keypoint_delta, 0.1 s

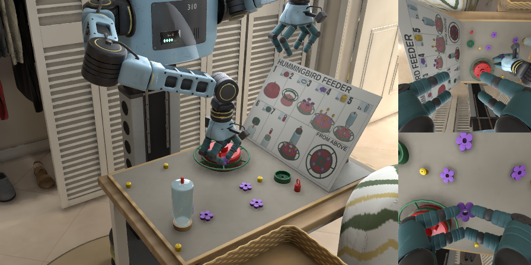R 67 617 1007, 0 100 -1, -68 0 -74, 15, tips 19 -15 109, 19 17 111, -19 6 104, -19 -6 104. L 258 333 1107, 0 100 0, -83 0 -55, 45, tips 19 31 115, 19 -31 115, -19 -31 115, -19 31 115. Base. Camera 711, 1 46 89, 100 -1 0

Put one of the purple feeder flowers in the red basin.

R483493568488500492509500513t500510493i500484488m500496497r500504497 L500500500497500497504500502t500501500i500500500m500500500r500500500 B500500500
